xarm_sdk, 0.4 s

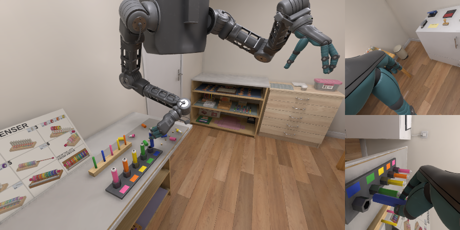R 138 -260 136, -57 -58 -59, 71 -71 1, 6, tips 17 31 125, 16 60 125, 7 45 63, -10 43 56. L 543 168 477, 0 0 -100, -100 0 0, 96, tips 15 12 123, 21 -106 124, 4 -106 125, -13 -107 122. Base. Camera 749 -541 570, -75 50 -43, 56 83 -1
right.set_servo_cartesian([138.3, -259.6, 136.3, 179.1, 54.1, 44.4])
right.set_gripper_position(53)
right.move_thumb(16.5, 31.3, 124.8)
right.move_index(15.6, 59.6, 125.4)
right.move_middle(6.9, 44.9, 63.0)
right.move_ring(-10.0, 42.5, 56.3)
left.set_servo_cartesian([542.7, 168.5, 477.4, 180.0, 0.0, -90.0])
left.set_gripper_position(850)
left.move_thumb(15.1, 12.0, 123.1)
left.move_index(21.1, -105.7, 124.2)
left.move_middle(4.0, -106.2, 125.3)
left.move_ring(-12.5, -106.9, 121.5)
base.move(0.0, 0.0, 0.0)

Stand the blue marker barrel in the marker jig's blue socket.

right.set_servo_cartesian([113.5, -263.3, 124.8, 179.0, 55.4, 44.6])
right.set_gripper_position(4)
right.move_thumb(17.5, 40.8, 122.2)
right.move_index(16.6, 52.6, 123.4)
right.move_middle(6.8, 44.4, 63.2)
right.move_ring(-10.0, 43.0, 55.8)
left.set_servo_cartesian([542.8, 168.3, 477.5, 180.0, 0.0, -89.9])
base.move(0.0, -0.1, 0.0)
